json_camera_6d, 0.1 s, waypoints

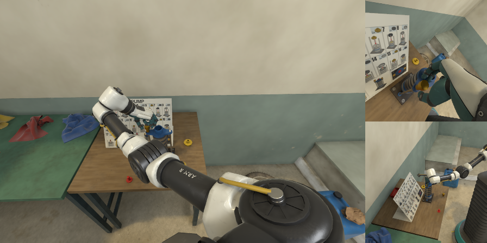R -177 21 754, 0 76 65, 92 -25 29, 32, tips 15 23 124, 24 70 125, 6 70 125, -10 40 66, -22 39 59. Base. Head -42 41. Camera 756, 0 -76 -65
{"arm": {"position": [-0.177, 0.021, 0.754], "rotation": [-0.389, -0.601, 0.698, 0.921, -0.254, 0.295], "gripper": 0.032, "thumb": [0.015, 0.023, 0.124], "index": [0.024, 0.070, 0.125], "middle": [0.006, 0.070, 0.125], "ring": [-0.010, 0.040, 0.066], "little": [-0.022, 0.039, 0.059]}, "base": [0.000, 0.000, 0.000], "head": [-0.728, 0.709]}

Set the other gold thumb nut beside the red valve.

{"arm": {"position": [-0.177, 0.022, 0.754], "rotation": [-0.378, -0.604, 0.702, 0.926, -0.245, 0.288], "gripper": 0.032, "thumb": [0.015, 0.023, 0.124], "index": [0.024, 0.070, 0.125], "middle": [0.006, 0.070, 0.125], "ring": [-0.010, 0.040, 0.065], "little": [-0.021, 0.039, 0.059]}, "base": [0.000, 0.000, 0.000], "head": [-0.713, 0.709]}
